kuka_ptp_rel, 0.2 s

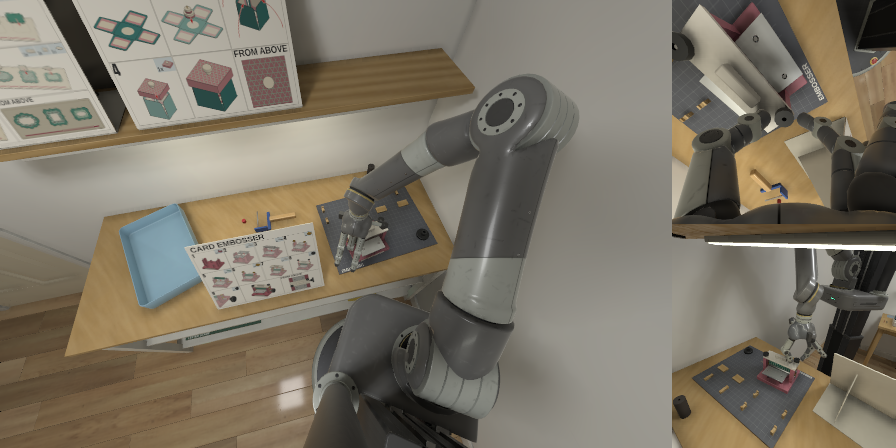R joints -2 48 38 123 -69 35 -106, 409 256 145, -1 1 -100, -100 -4 1, 36, tips 0 -31 175, 30 125 157, 0 29 178, -30 122 159. Torso joints 927. Base. Head 20 61. Camera 3 183 978, 46 17 -87, 35 -94 0

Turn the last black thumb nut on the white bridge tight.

PTP_REL {A1 -0.07, A2 0.55, A3 0.05, A4 -0.17, A5 -1.27, A6 -0.20, A7 -4.41}
GRIP(37.0)
